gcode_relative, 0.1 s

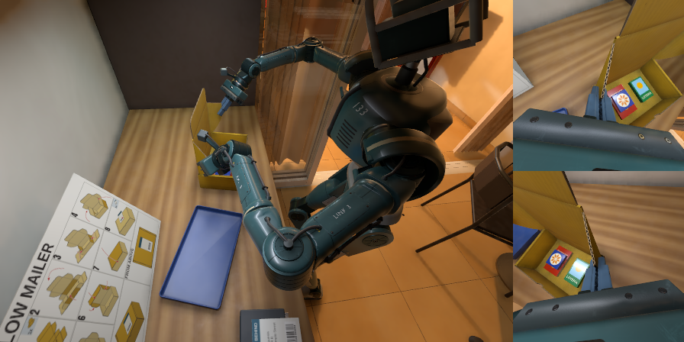R 560 -191 163, 50 50 -71, 70 -71 -1, 2. L 535 100 162, 59 -40 -71, -55 -83 1, 2. Base. Camera 324 624 743, 5 -67 -74, -99 -15 6

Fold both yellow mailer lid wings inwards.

T1 G91 G1 X-4.1 Y2.9 Z-1.6 A0.0 B-1.2 C-3.9 S0.0
T2 G91 G1 X-3.1 Y-3.1 Z-0.9 A0.0 B-1.4 C4.0 S1.8
